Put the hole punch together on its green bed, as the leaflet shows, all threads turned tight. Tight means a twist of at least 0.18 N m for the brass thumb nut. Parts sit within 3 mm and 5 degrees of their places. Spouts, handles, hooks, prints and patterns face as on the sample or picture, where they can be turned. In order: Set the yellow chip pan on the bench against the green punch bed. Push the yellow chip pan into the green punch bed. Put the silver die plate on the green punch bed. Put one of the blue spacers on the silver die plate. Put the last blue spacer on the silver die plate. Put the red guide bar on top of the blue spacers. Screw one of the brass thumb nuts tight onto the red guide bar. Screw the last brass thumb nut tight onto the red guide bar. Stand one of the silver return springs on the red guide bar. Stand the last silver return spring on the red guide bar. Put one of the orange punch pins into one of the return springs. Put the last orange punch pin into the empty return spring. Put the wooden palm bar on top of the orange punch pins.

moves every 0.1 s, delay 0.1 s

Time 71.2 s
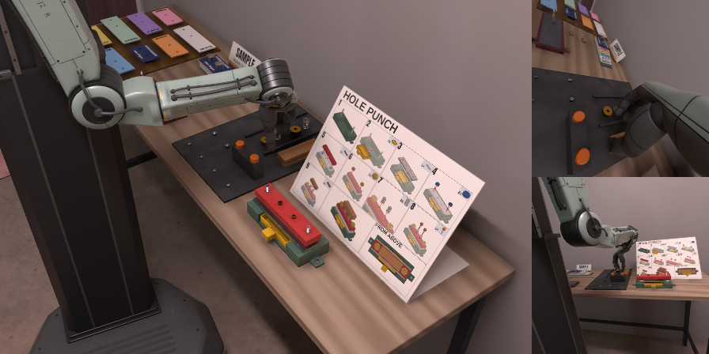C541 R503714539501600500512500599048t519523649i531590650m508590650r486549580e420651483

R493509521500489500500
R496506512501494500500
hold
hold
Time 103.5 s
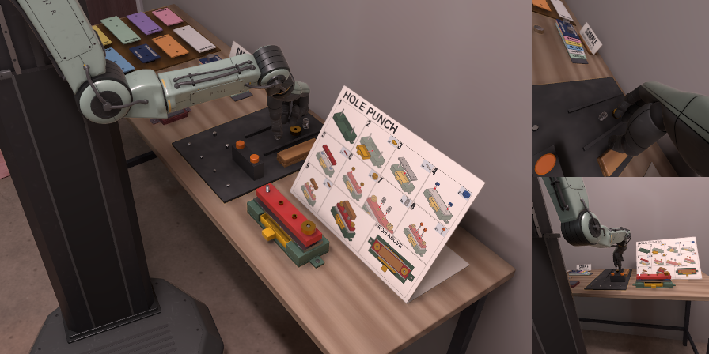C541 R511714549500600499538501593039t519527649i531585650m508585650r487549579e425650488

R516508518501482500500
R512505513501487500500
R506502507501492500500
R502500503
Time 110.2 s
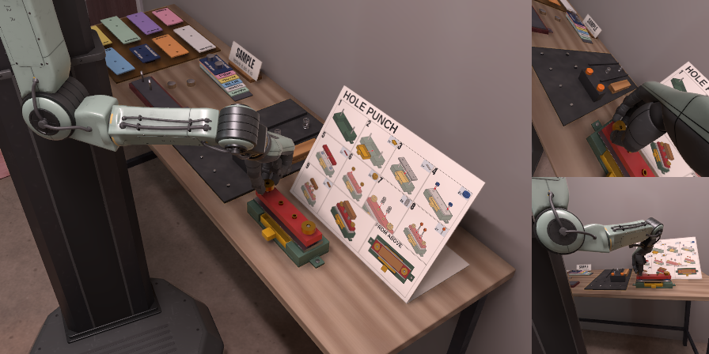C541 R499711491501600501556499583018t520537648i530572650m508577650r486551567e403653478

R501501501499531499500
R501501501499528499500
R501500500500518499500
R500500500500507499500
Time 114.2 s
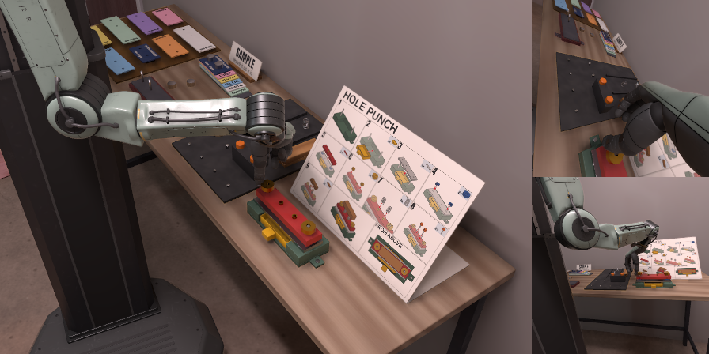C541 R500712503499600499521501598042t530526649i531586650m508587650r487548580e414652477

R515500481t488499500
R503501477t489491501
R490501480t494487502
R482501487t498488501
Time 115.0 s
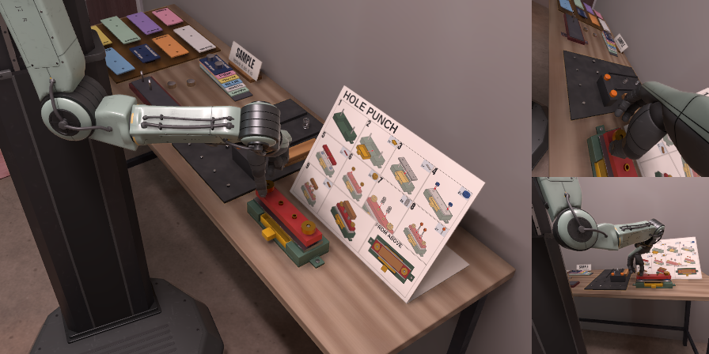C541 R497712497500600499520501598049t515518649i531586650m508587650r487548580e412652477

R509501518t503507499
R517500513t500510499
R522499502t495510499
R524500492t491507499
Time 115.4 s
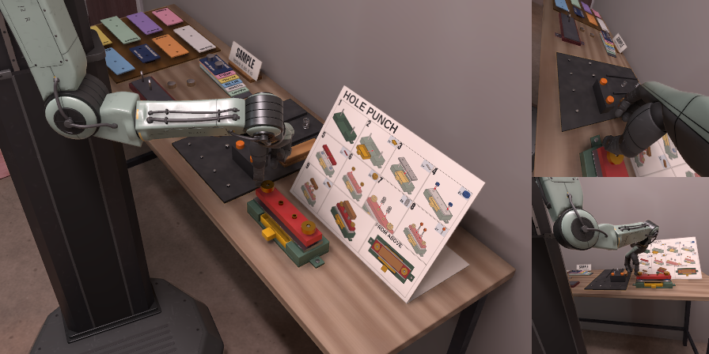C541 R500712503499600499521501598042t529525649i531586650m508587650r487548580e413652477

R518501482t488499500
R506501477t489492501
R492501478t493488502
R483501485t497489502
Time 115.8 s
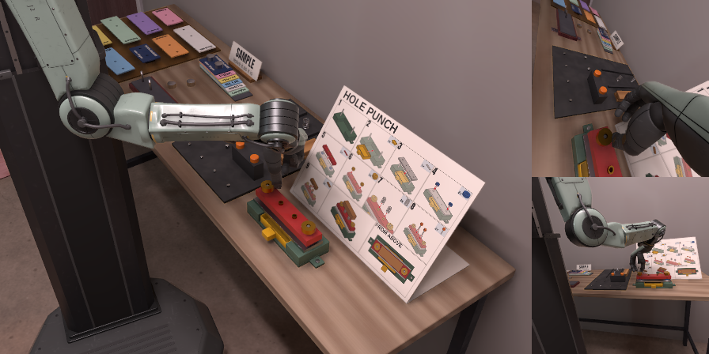C541 R505712497500600500520501598035t516532647i531586650m508587650r487548580e419651476

R479500497t501492501
R481500507t504495501
R488501515t506499500
R497501519t506503500
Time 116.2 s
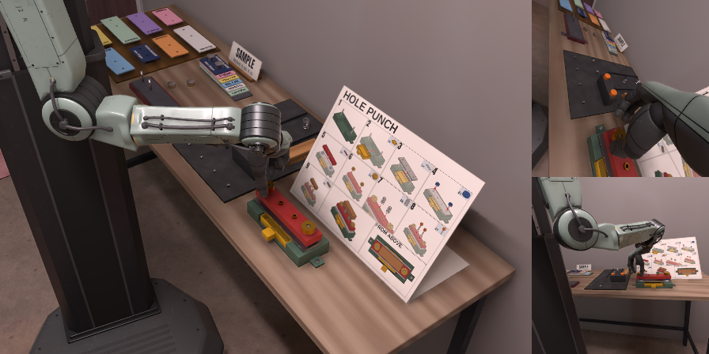C541 R497713496500600500520501598049t514519649i531586650m508587650r487548580e412652477

R507500518t504506500
R516500514t501509500
R522500505t497510499
R525500495t491509499
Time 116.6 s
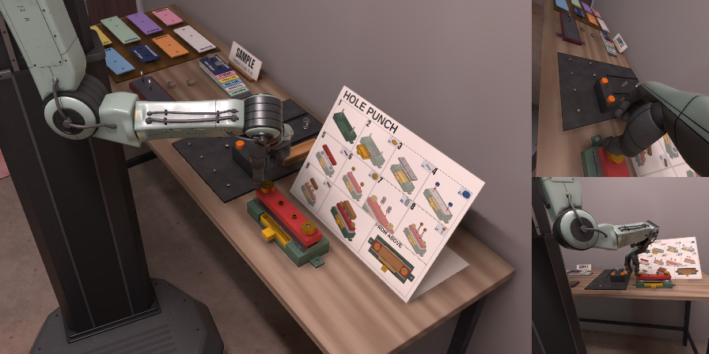C541 R499713503499600499521501598045t530522649i531586650m508587650r487548580e413652477

R520500484
R510501477t486494500
R495501477t491489501
R484501483t496488501
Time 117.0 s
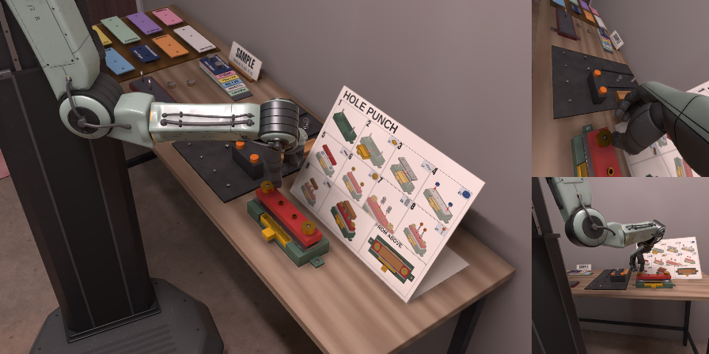C541 R506713497499600499520501598034t516533647i531586650m508587650r487548580e419651476

R479500495t501491501
R480500505t504494501
R487501514t506498501
R495501519t506501501
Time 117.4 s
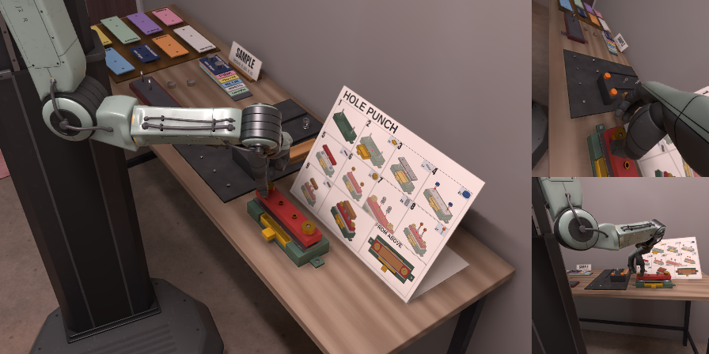C541 R497713496500600500520500598048t514520648i531586650m508587650r487548580e412652476

R506500519t505505500
R515500516t503510500
R521499508t499515499
R524499499501499499500t494520499
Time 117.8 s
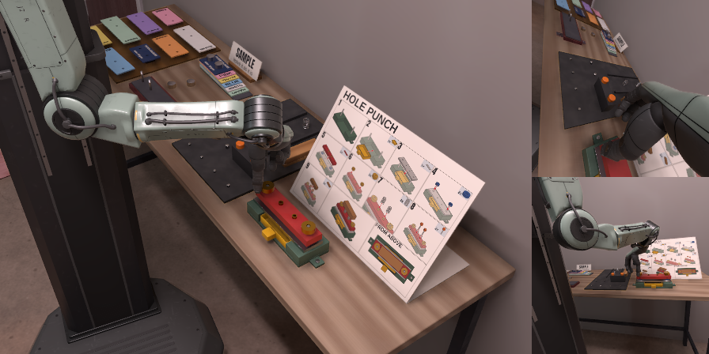C541 R499713502499600499521501598059t529509649i531586650m508587650r487548580e413652477

R522499490t488525498
R518499485t483526498
R516499489t475525497
Rt472521497
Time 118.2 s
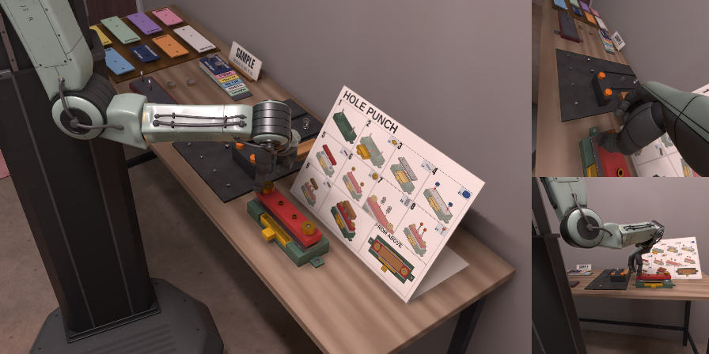C541 R502713498498600500522501598046t542521648i531586650m508587650r487548580e417652476

Rt469519497
Rt467519496
R515499499t465519495
R510499494t463519494
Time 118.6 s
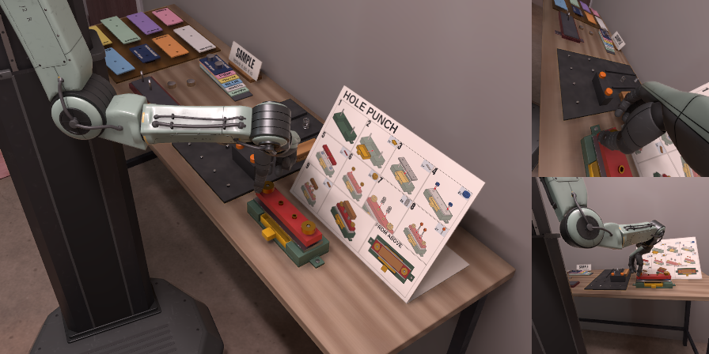C541 R501713497498600499522501598043t540524649i531586650m508587650r487548580e417652476

R505499488t463518494
R503499485t466514494
R503498486t470511495
R501499494t486511495
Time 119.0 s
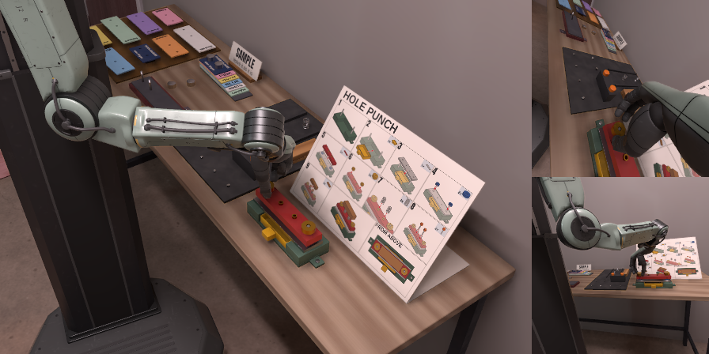C541 R500713492500600500521500598032t506535645i531586650m508587650r487548580e414652476

Rt501498501
Rt512488505
Rt516486505
Rt514496503i500499500m500499500
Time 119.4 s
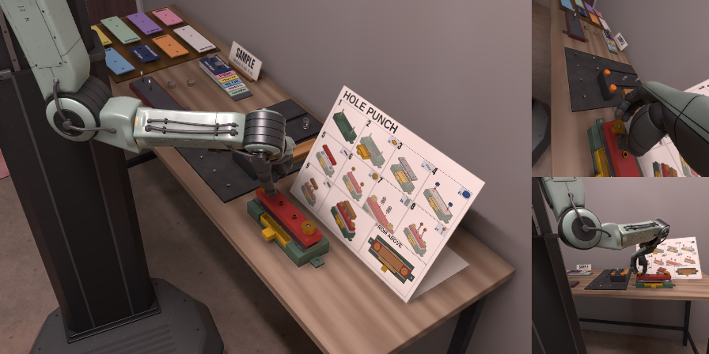C541 R499713491500600500520500598034t508534646i531586650m508587650r487548580e414652476

Rt508503501i500496500m500496500
Rt504504501m500496500
Rt502503500i500496500m500496500
Rt501503500i500496500m500496500
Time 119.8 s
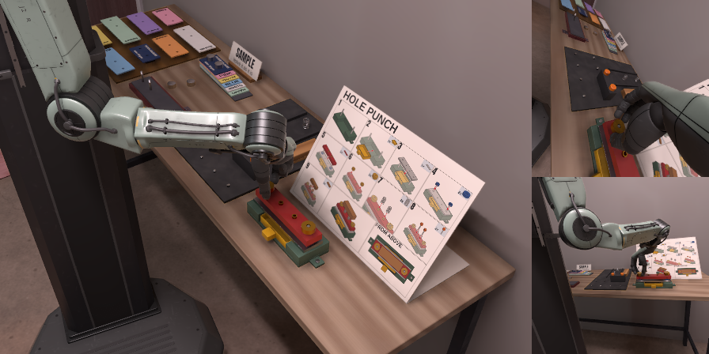C541 R500713491500600500520500598031t519533648i531583650m508584649r487548580e414652476

Ri500496500m500496500
Rt500498500i500496500m500496500
Ri500496500m500496500
Ri500496500m500496500
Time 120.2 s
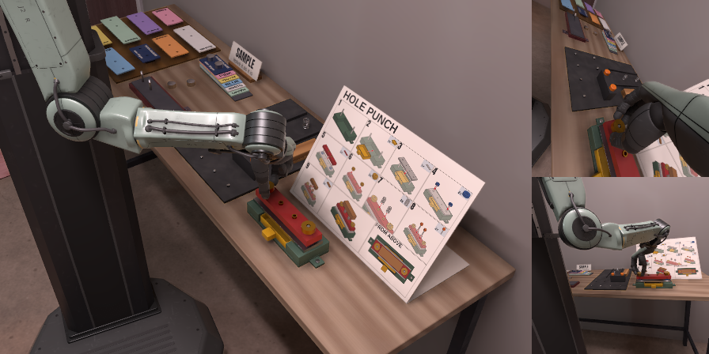C541 R500713491500600500520500598026t519533648i531578650m508579650r487548580e414652476

Ri500496500m500496500
Ri500495500m500495500
Rt501503500i499499500m500499500
Rt502516497i499494498m500494497r500500498
Rt503530491i498487495m499487494r500500496
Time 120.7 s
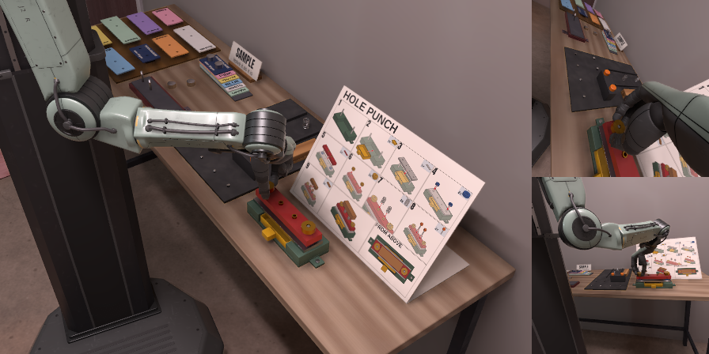C541 R500713491500600500520500598024t519532648i531574650m508575650r487548580e414652476

R500500499500502500500t504538484i497481492m499482491
R500500499500511500500r500500496
R500500500500519500500t503531488i497482494m499482493r500500497
R500500500500523500500t502525491i498485495m499485494r500500497
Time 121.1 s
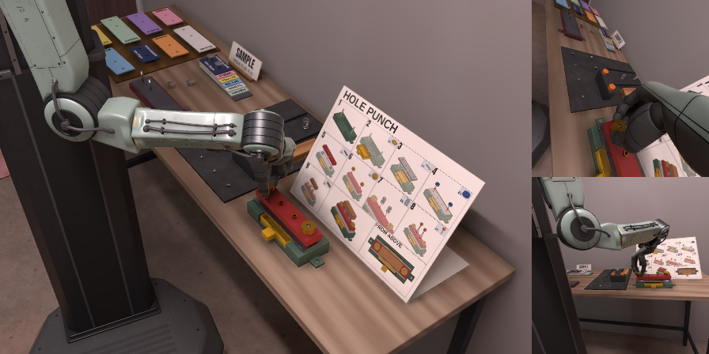C541 R500713491499600500527500596018t520536648i531574649m509575649r487548575e412652476

R500500500500524499500t502528490i498484495m499484493r500501497
R500500500500524499500i497485495r500501497
R500500499500524500500t503532488i496483494m498482492r500501497
R500500499499524500500t504536486i496482493m498480491r500501497
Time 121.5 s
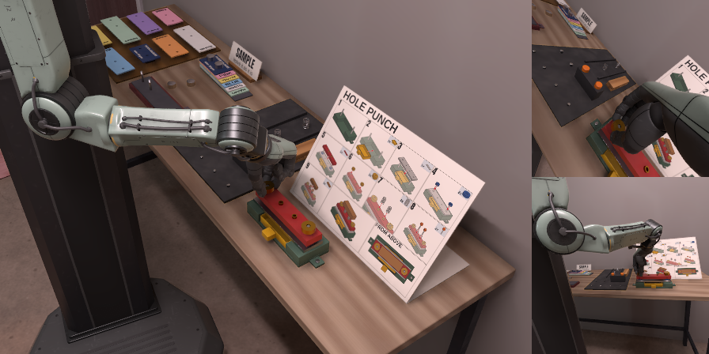C541 R500713491500600500560500580019t519536648i532573650m509575650r487549571e401653478

R500500500499524499500t505538484i496480492m498479490
R500500499500524499500r500501498
R500500499500524500500r500502498
R500500499499524500500
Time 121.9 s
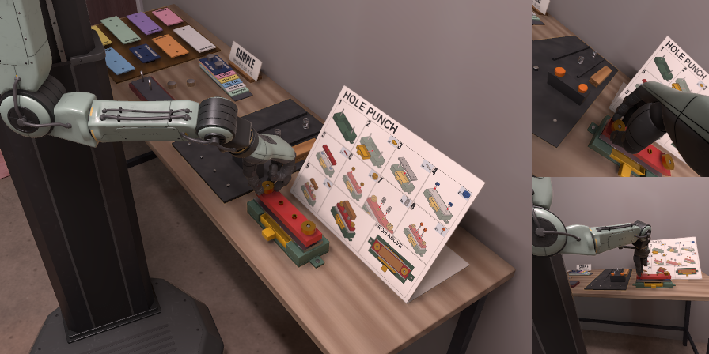C541 R499713491500600500585500553018t519536648i530573650m507574650r486550568e391653479

R500500499499524500500
R500500499500523500500
R500500499500522500500
R499500499499522500500
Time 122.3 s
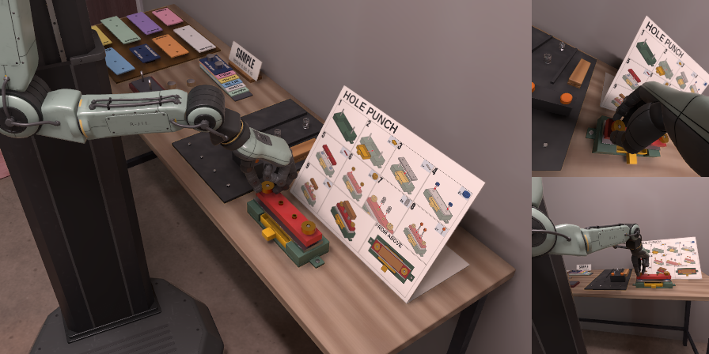C541 R500713491500600500598500518018t519536648i530573650m506574649r486552567e385652478

R499500499499522500500
R499500499500516500500t504538484
hold
hold
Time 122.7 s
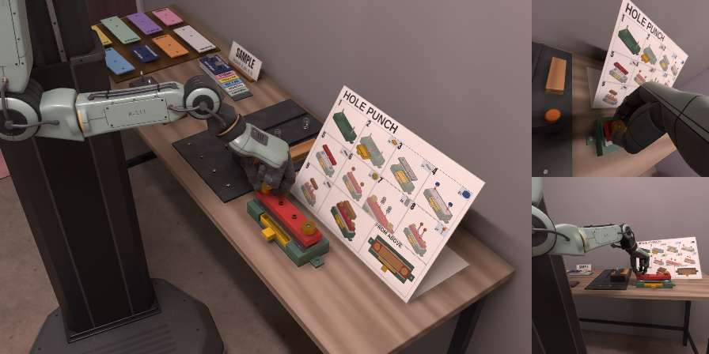C541 R500713491500600500599500488018t518536648i530573650m506574650r486552567e384652475

R499500498499510501500
R499500498499521501500
R499500499500524500500
R499500498500524500500
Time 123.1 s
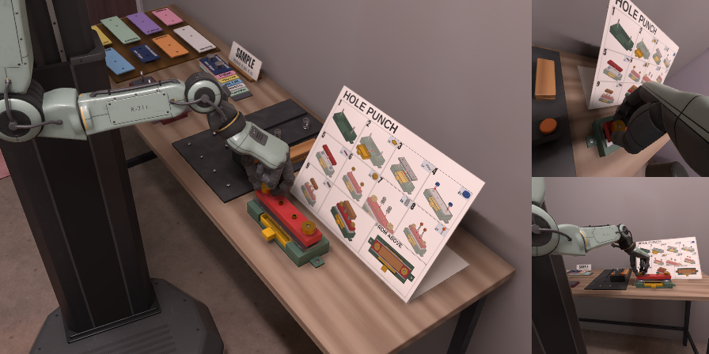C541 R500713491500600500596500472018t517536648i530572650m506574650r486552567e386652475

R499500498499516501500
hold
hold
R499500498500511501500t511537485
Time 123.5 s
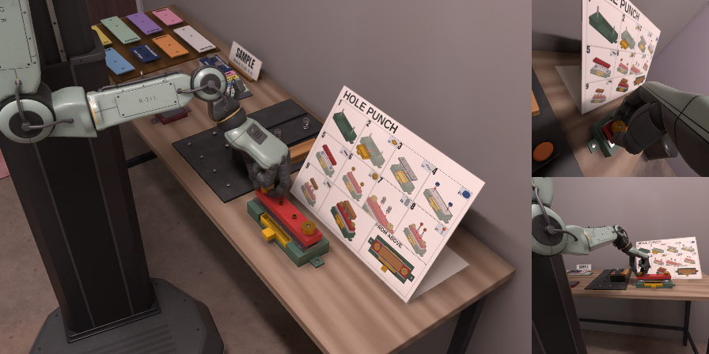C541 R500713492501600500587499451017t514537647i530571649m506574649r486552567e389652474

R499500498500522501500
R498500498500525501500
R498500498500524501500
R498500498500515502500t513537485
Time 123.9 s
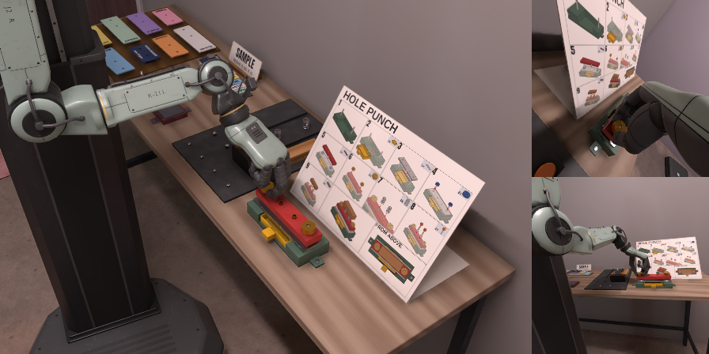C541 R500713492501600500572499431016t513537647i531571649m506574649r486552567e395653476

hold
hold
Rt511529490i498487495m501485493
Rt504510498i499495499m501495498
